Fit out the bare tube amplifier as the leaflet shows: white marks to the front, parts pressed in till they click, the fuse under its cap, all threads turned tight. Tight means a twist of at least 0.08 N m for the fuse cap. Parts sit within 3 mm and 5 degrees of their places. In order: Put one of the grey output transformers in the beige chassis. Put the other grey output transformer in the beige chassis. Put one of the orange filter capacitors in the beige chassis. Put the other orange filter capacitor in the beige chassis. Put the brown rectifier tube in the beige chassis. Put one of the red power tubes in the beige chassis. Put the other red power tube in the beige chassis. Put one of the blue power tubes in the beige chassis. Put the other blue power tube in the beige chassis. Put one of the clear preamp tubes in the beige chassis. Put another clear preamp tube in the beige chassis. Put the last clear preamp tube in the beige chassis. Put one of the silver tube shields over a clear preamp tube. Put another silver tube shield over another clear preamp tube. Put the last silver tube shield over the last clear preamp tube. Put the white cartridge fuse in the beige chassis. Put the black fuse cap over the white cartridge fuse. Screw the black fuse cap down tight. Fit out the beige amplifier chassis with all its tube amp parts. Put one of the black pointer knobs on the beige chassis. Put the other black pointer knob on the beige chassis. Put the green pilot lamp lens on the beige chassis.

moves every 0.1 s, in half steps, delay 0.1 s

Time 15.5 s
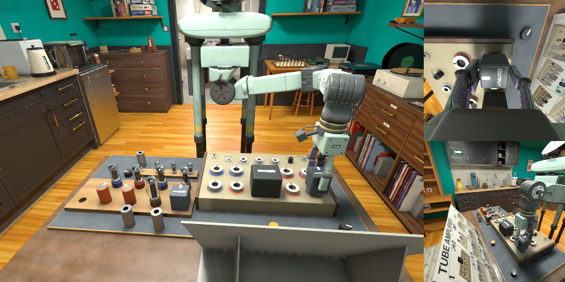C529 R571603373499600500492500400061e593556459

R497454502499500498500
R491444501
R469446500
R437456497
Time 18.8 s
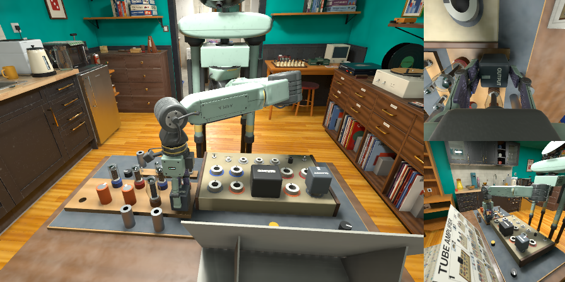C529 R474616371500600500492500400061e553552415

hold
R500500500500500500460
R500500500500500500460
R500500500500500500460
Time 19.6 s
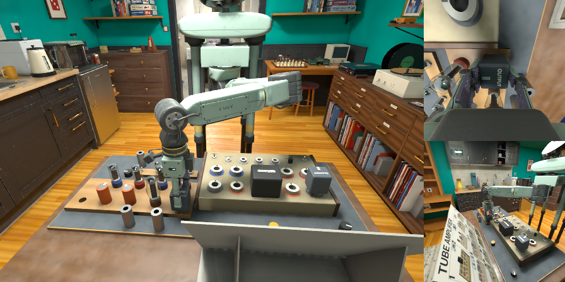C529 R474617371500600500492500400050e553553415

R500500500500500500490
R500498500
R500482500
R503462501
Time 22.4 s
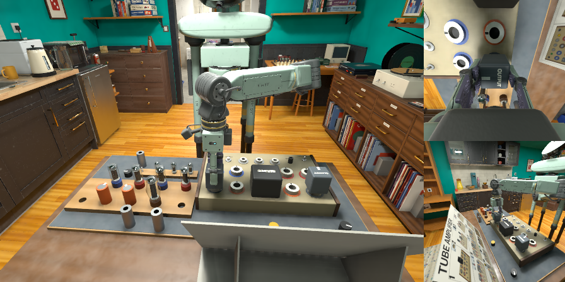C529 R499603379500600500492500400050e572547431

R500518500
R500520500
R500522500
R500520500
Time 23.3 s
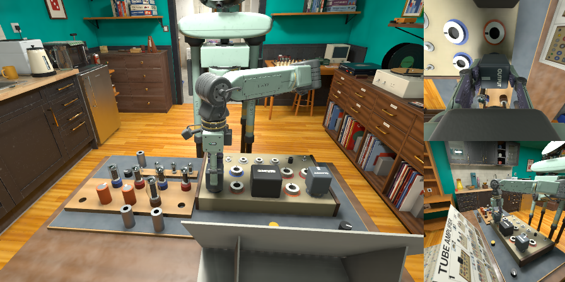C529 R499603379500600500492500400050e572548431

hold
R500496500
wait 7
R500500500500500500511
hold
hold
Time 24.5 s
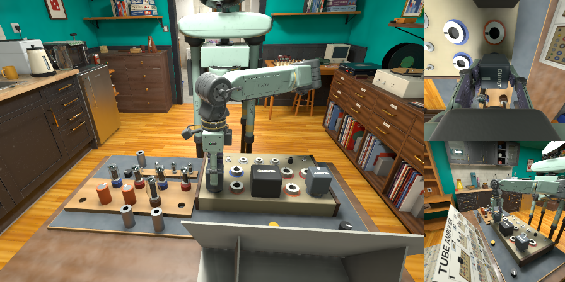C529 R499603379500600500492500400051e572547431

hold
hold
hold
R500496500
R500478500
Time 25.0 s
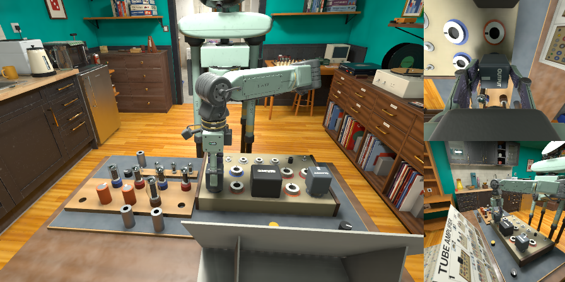C529 R499603379500600500492500400061e572547431

R498458501
R496446500
R486442500500498500500
R456450497500494500500
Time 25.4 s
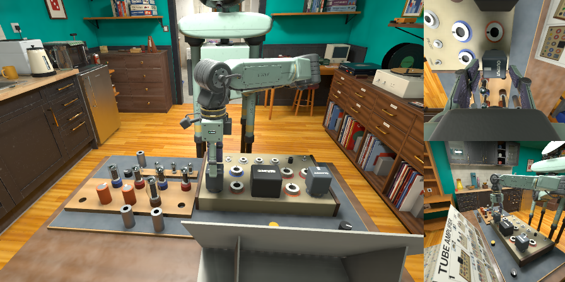C529 R498594379500600500492500400061e571544432

R421464495502488499494
R396480492502482499500
R384492493500476500489e417506439
R381502492498474501500e412516439
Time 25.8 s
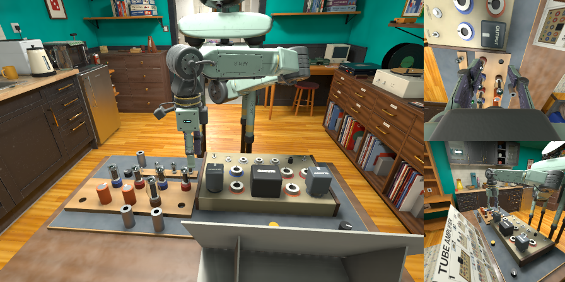C529 R481587377501600501503501400053e559538425

R381512492498474501494
R384520493498474501500
R384528493498476501500
R389538492498478501500
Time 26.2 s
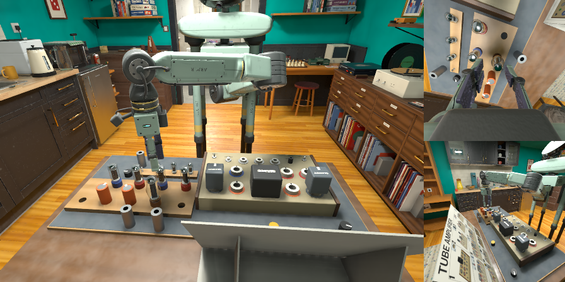C529 R455590376500600501522501403044e539540413

R406548493498482501500
R433552495498488501500
R455552496498492501500
R479542497
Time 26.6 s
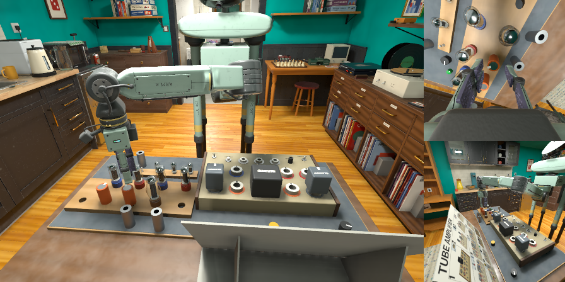C529 R437600374501600501534500406044e521543408

R494528499
R500512500
hold
hold
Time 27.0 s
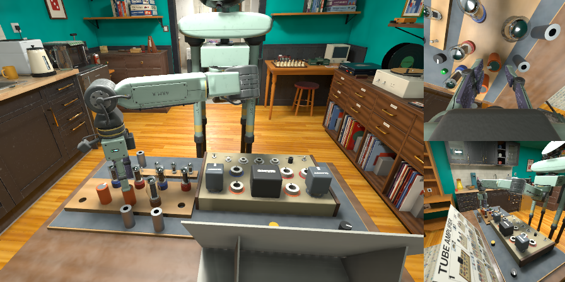C529 R435605374500600500535500406044e519546406

R500514500
R500532500
R500546500
R502550499
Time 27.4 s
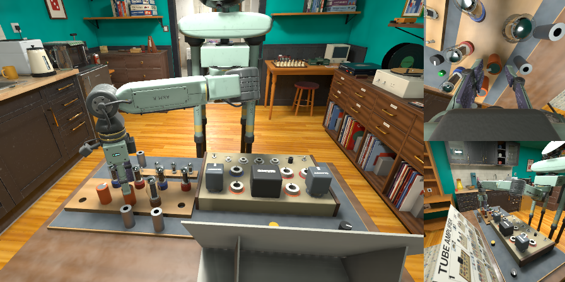C529 R435609374500600500534500406044e519548406

R501540502
R500524500500500500460
R500512500500500500460
R500504500500500500460
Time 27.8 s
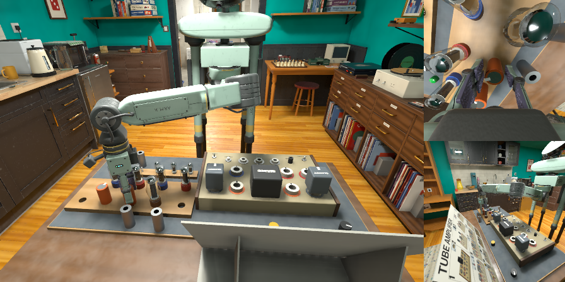C529 R435617374500600500534500406042e520551405

R500500500500500500461
hold
hold
hold
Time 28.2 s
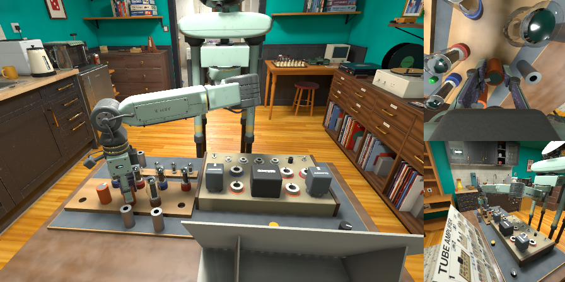C529 R435617374500600500535500406032e520552405

hold
R500496500
R500480500
R500456500
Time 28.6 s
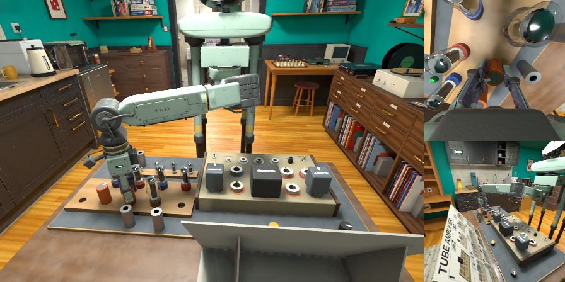C529 R435616374500600500534500406031e520552405

R500422500
R500396500
R502392499
R507406500
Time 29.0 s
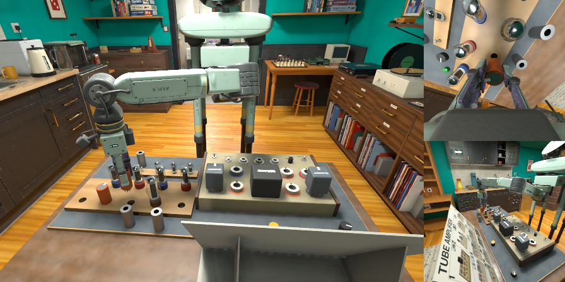C529 R435598374500600500535500406031e519545407

R533426500500504500500
R564438500500508500500
R596452499500512500500
R614462497502516499500
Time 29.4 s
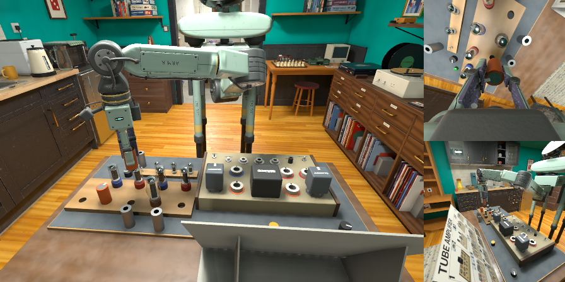C529 R445583374500600499531500405031e524537411

R625472499502520499500
R626478501502522499500
R627484498502522499500
R624488498502522499500
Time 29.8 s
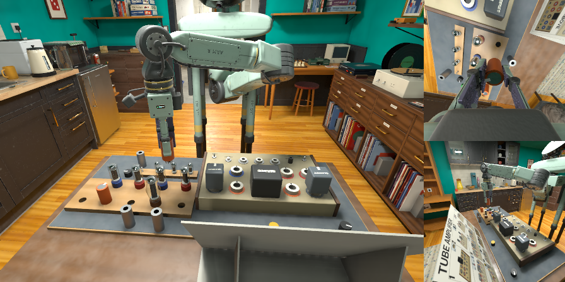C529 R471577374500600499516499401031e545536418

R629492499502524499500
R628494500502524499500
R628498500502524499500
R627500498502524499500
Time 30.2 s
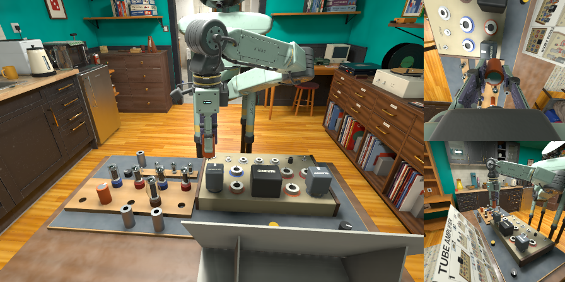C529 R499575374499600500499500400031e564539428

R628502497499524498500
R627504498499524498500e554500563
R625508499502522499500e548496564
R627512498502520499500
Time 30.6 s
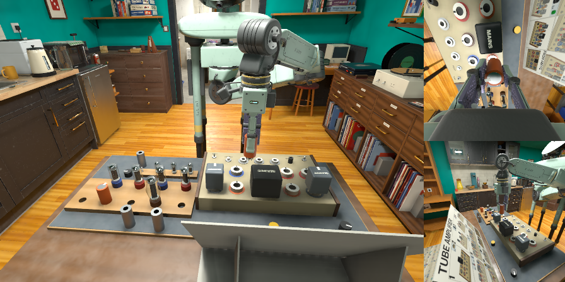C529 R526576374500600500480500402031e578543440

R618520499500518500500e538510552
R603524499499514498500e529498550
R578528500499510498500e522506536
R552540500499506498500e518518522
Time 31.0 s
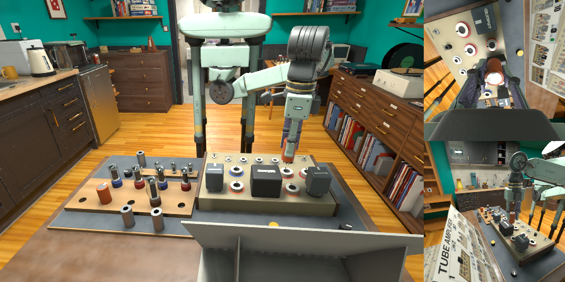C529 R550580374500600500469500405031e586544452

R525554498
R507562500
R500550500500500500500
R500530500
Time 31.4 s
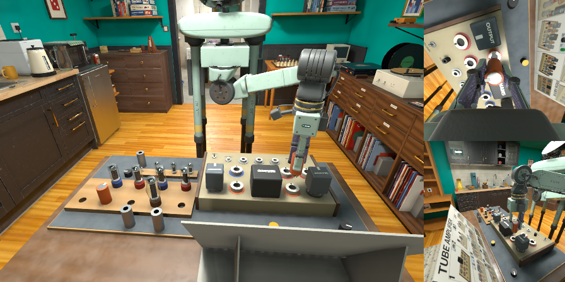C529 R555592374500600500467500406031e590549455

R500514500
hold
hold
hold
R500512500500502500500
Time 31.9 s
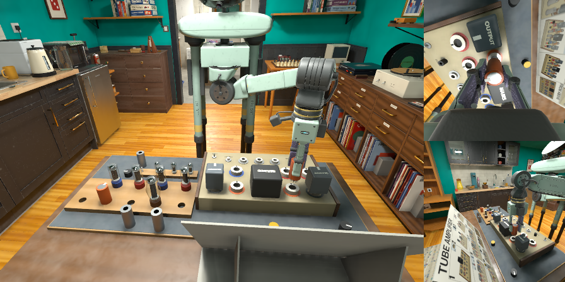C529 R555595374500600500467500406031e591552455

R499524498
R499526498
R500520500
R501518502
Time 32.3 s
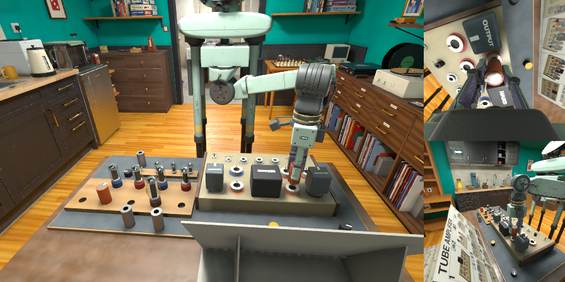C529 R555599374500600500466500406031e591553455

R500516500
R500514500
R500514500
R500518500
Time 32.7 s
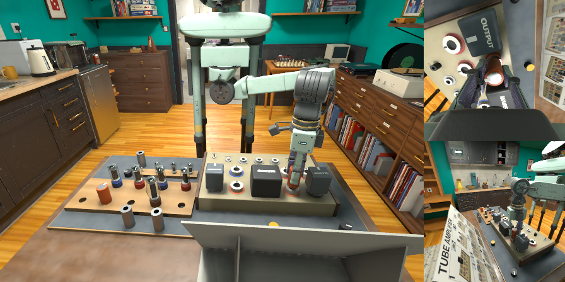C529 R555602374500600500466500406031e592555456

R500520500
R500520500
R500522500
R500520500
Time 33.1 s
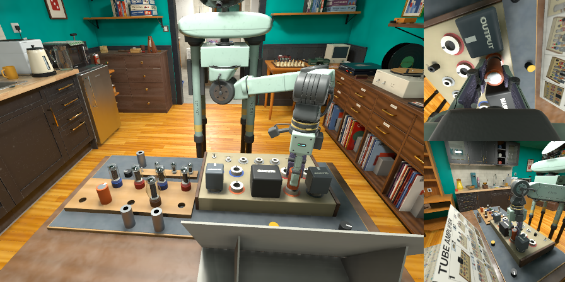C529 R555603374500600499466499406031e592556456

hold
R500518500500500500500
R500516500
R500506500
R500498500
R500496500
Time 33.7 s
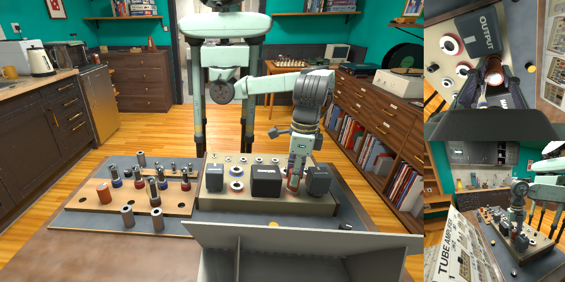C529 R555604374500600499466500406031e592556456

hold
R500494500
hold
R500500500
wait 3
R500500500500500500513
hold
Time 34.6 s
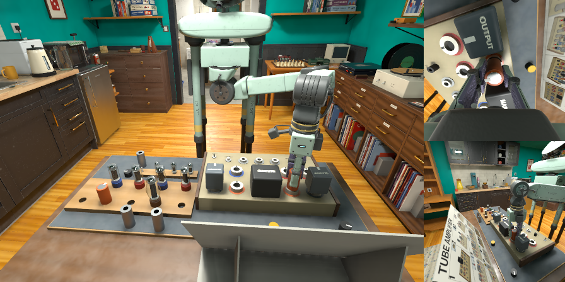C529 R555604374500600500466500406031e592556456

hold
hold
hold
hold
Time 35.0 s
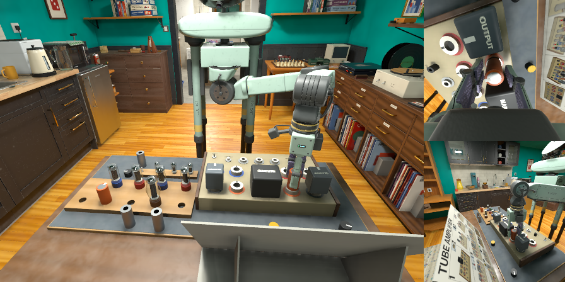C529 R555604374500600500466500406044e592556456

R500498500
R500482500
R500462500
R498446501
R491440501
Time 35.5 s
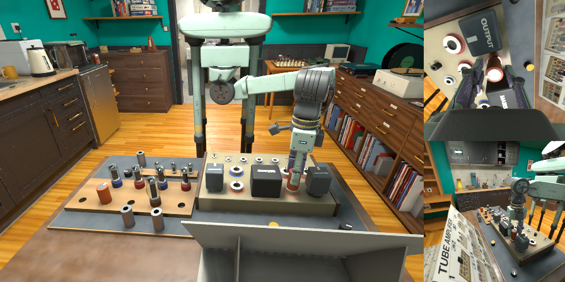C529 R555600374500600499466500406044e591554456

R465446501
R430464502
R400476502
R381484502
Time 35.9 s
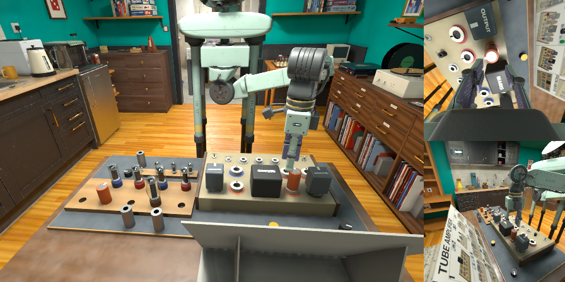C529 R548589374500600499466500406044e588548453

R375490501501498502500
R371494501
R372498503
R375500503
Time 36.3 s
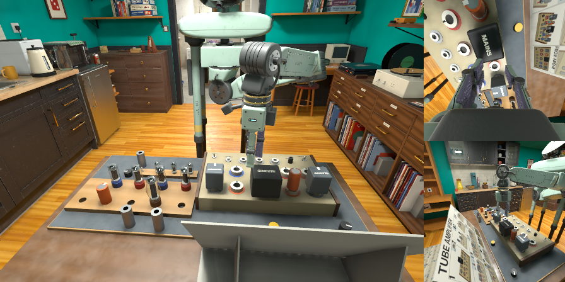C529 R521586374500600500467500406044e579544441

R372502503500498500500
R371506501
R375508501
R375508501
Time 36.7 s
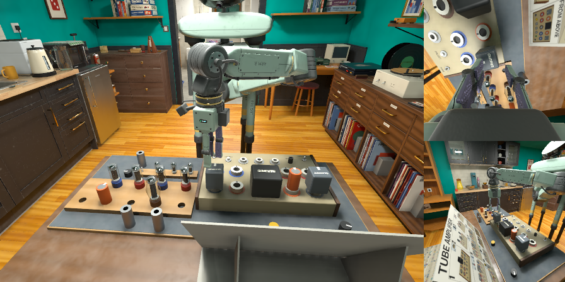C529 R493587375501600500468501405044e564540428

R372508503499498503500
R376512502
R376514502
R373516502
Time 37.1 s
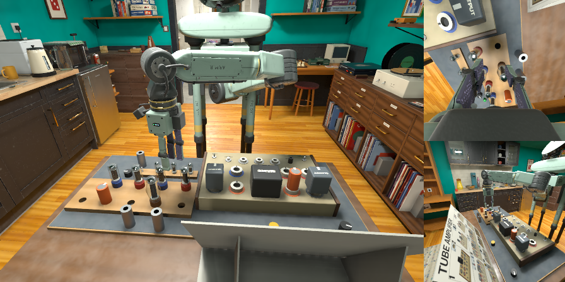C529 R466589375500600501469501405044e546539416

R375520501
R378522501498498501500
R378528501
R382534501
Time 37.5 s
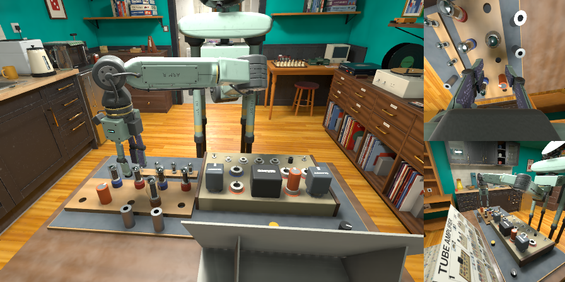C529 R439593375500600501469501405044e522541409

R406540500
R430542502
R460538500
R485530498
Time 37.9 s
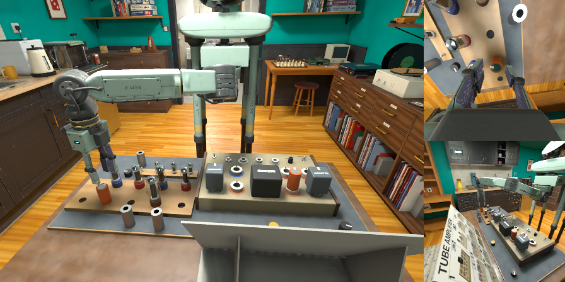C529 R418601376501600501470501405044e502546407

R498518497
hold
hold
hold
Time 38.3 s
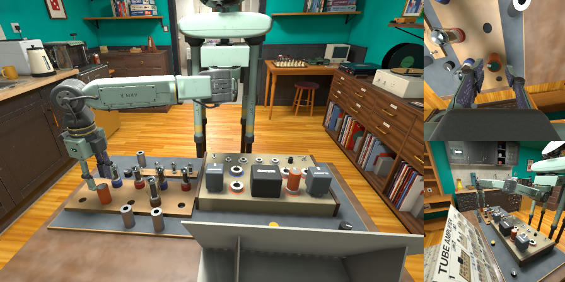C529 R416605376500600500470500405044e501548406

R500514500
R500532500
R500546500
R500550500500498500500
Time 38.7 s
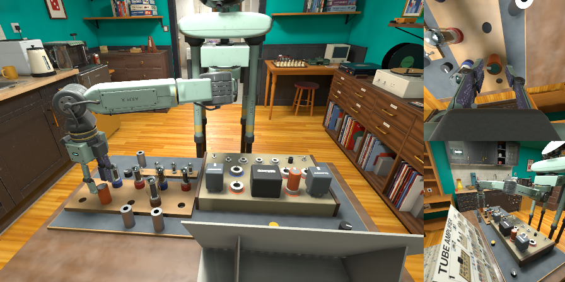C529 R416609376500600500470500405044e501550406

R501542502
R500524500500500500460
R500510500500500500460
R500504500500500500460
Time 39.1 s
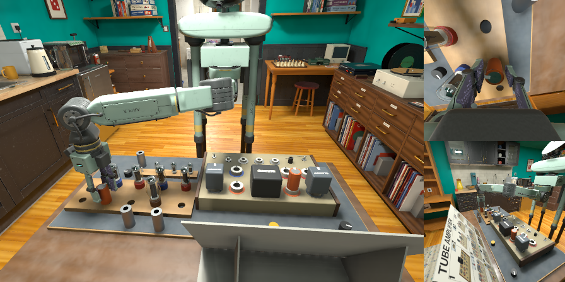C529 R416617376500600500470500405043e501554405

R500500500500500500460
hold
R500500500
hold
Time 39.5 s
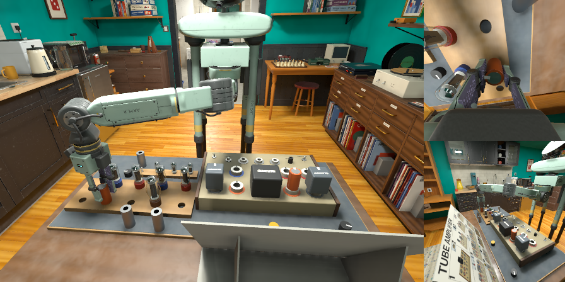C529 R416617376500600500470500405032e501554404

hold
R500496500
R500480500
R503458501
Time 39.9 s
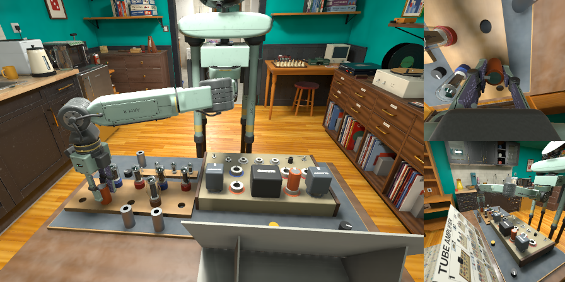C529 R416616376500600500470500405031e501554404

R517428501
R538408500500498500500
R564404500500494500500
R584410502502492499500
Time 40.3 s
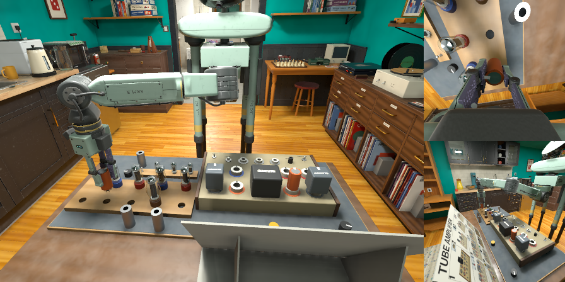C529 R421600376500600499471499404031e505547406

R597426500502490499500
R607434501502490499500e593480517
R614444501502488499500e596492517
R619452501502486499500
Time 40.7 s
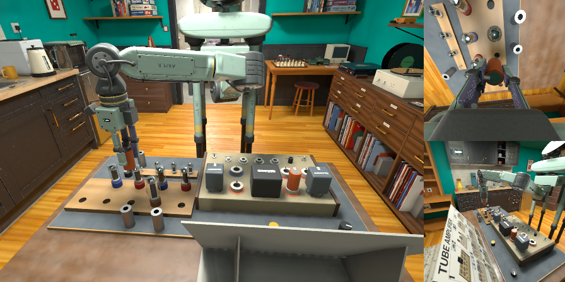C529 R443584376499600499478499402031e523539410

R621460501502486499500
R623466500502486499500
R625472499502486499500
R626478501502484499500
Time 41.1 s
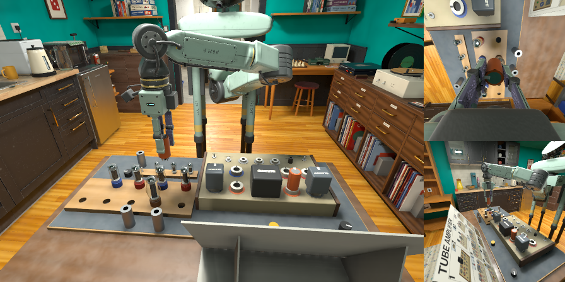C529 R469576377499600499489499401031e544536417

R626488501502486499500
R628498500502486499500
R625512499502486499500
R621528501502488499500
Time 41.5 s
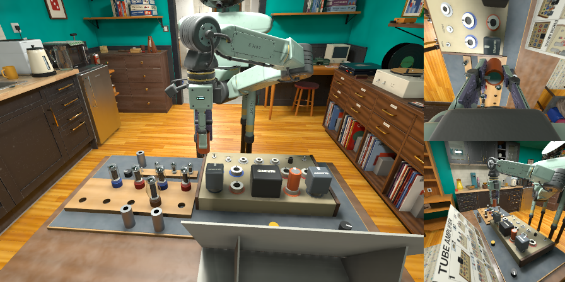C529 R496574377499600500499500400031e563537428

R597544500501492497500e558518551
R571560500501494497500e544518541
R538568500e530524521
R514568500
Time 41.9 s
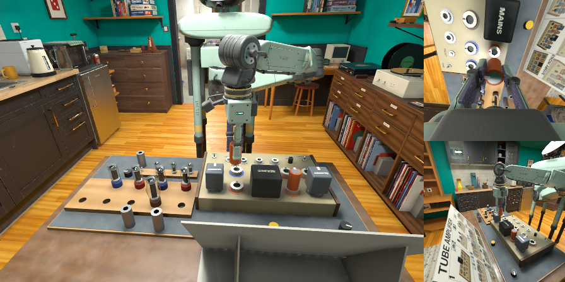C529 R514585377500600500505500400031e576541439

R503552501
R500530500
R500514500
hold
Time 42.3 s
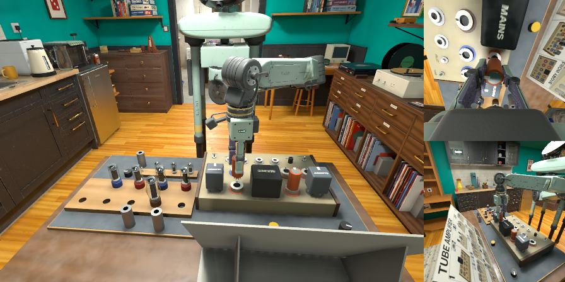C529 R515595377500600500505500400031e579546439

hold
hold
R500512500
R500524500500502500500
R500526500
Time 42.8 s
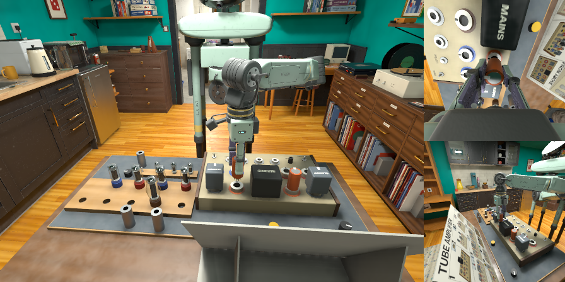C529 R515596377500600500505500400031e579547439

R500520500
R500518500
R500516500
R500514500
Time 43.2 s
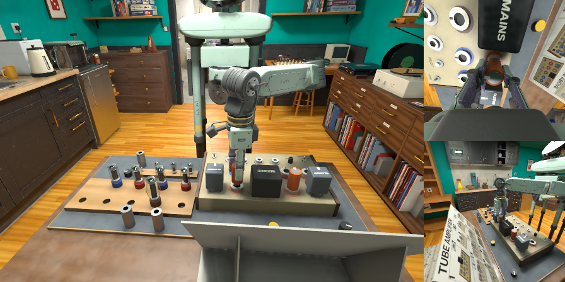C529 R515601377500600500504500400031e580549439

R501514502
R501518502
R500520500
R500522500
